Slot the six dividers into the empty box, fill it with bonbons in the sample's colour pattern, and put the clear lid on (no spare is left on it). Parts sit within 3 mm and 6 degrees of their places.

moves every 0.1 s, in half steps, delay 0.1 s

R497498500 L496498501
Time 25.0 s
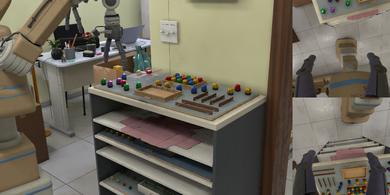C519 R468576584500600500442500582126t500426646i500574647e444501533 L416550652500600500558500418126t500575646i500426647e357495637

R496492501e509504505 L496492501e492490506
R496476501e521504506 L496478501e479466512
R494460500e522490508 L494460500e475448513
R496448498e511470509 L494448500e484446509
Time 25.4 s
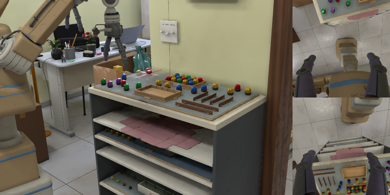C519 R467571584500600500442500582126t500426646i500574647e447500533 L416546652499600500558501418126t500575646i500426647e353489638

R497446500e498458510 L496446498e497454503
R497450500e498458510 L497452500e506460500
R496464501e502464506 L498464501e508462506
R496482501e504478505 Le508478506
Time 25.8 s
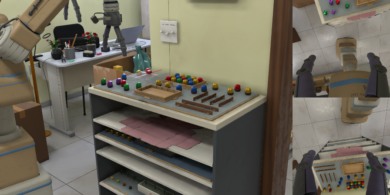C519 R467562584500600500442500582126t500426646i500574647e447491534 L416536652500600500558500418126t500575646i500426647e352479639

hold
hold
hold
hold
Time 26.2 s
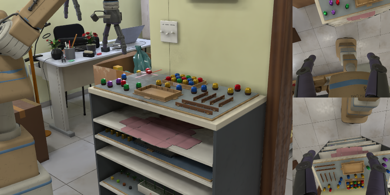C519 R468562584500600500442500582126t500426646i500574647e447490534 L416536652500600500558500418126t500575646i500426647e353478639

R488512489500496500500t500504500i500496500 L491502502500490500500t500496500i500505500
R480530480500492500500t500512500i500488500e510502471 L485510504500480500500t500488500i500512500
R470552468502486499500t500512500e510502455 L481518508500470500500t500488500i500512500
R461562460502482499500t500510499i500490499e514510452 L478520508500466500500t500490500i500511500
